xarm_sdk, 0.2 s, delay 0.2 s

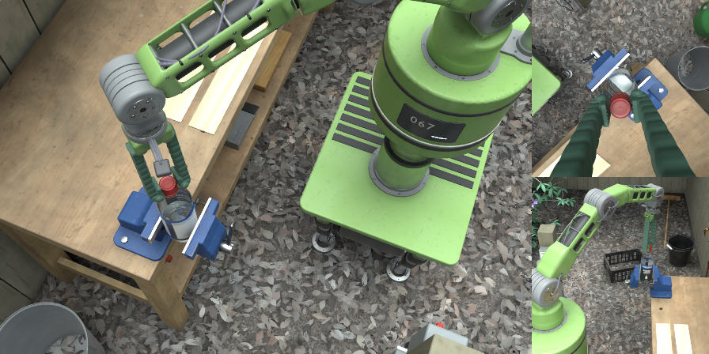R 622 -447 311, -1 2 -100, 80 -60 -2, 33. Camera 999 -104 1327, -41 -15 -90, -38 93 1
arm.set_servo_cartesian([622.2, -446.7, 310.9, -178.8, -0.2, 53.3])
arm.set_gripper_position(198)

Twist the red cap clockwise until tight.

arm.set_servo_cartesian([624.8, -457.8, 307.6, -180.1, -0.1, 4.6])
arm.set_gripper_position(2)
